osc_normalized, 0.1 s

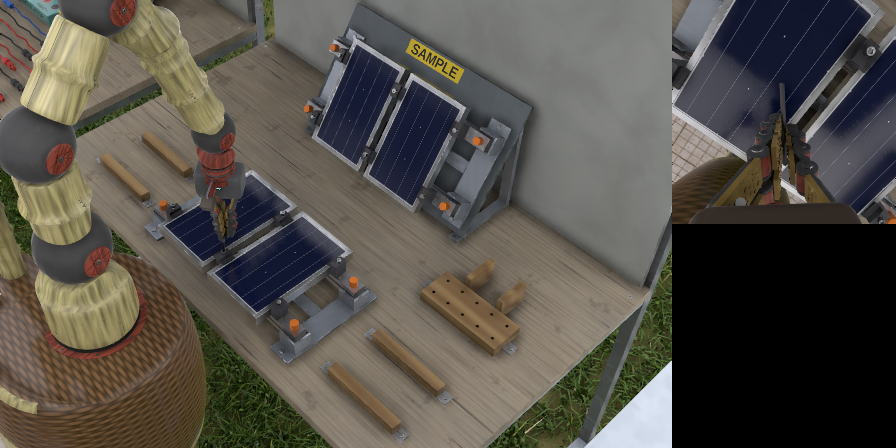R 374 84 129, 3 5 -100, 65 -76 -1, 3. Base. Camera -280 -1014 1475, 45 52 -73, 75 -66 0

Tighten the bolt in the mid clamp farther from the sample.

[0.016, -0.044, -0.003, -0.005, 0.003, -0.326, 1.00, 0.000, 0.000, 0.000]
